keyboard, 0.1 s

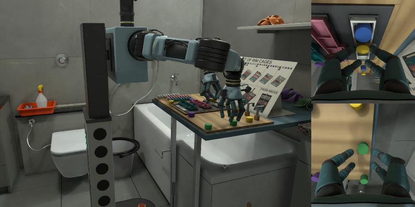R 318 326 1008, 0 100 0, 34 0 -94, 40, tips 19 -28 131, 19 28 131, -19 28 131, -19 -28 131. L 319 319 1324, 14 91 -39, 94 0 34, 26, tips 19 20 131, 19 -22 131, -19 -11 128, -19 12 128. Base. Camera 380, 0 26 97, 100 0 0

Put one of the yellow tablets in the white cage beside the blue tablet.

R> f5 x2 thumb 0 3 0 index 0 -3 0 middle 0 -3 0 ring 0 3 0 L> r1 z9 thumb 0 3 0 index 0 -4 0 middle 0 -6 1 ring 0 5 1
